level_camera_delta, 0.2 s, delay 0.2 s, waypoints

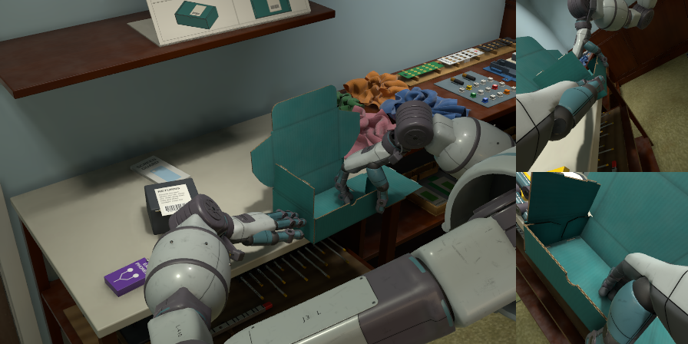R 240 907 1330, 5 100 -4, -83 7 55, 67, tips 21 11 153, 29 96 154, 6 99 154. L -2 927 1129, 16 97 18, -66 24 -71, 34, tips 72 -128 92, 38 -177 120, 5 -188 128. Base. Camera 1732, -1 52 85, 100 2 0

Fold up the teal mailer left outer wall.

R502509499499500498501t500501500i500502501m500499500 L441477467488505511502i500500500m500496495 B500499500
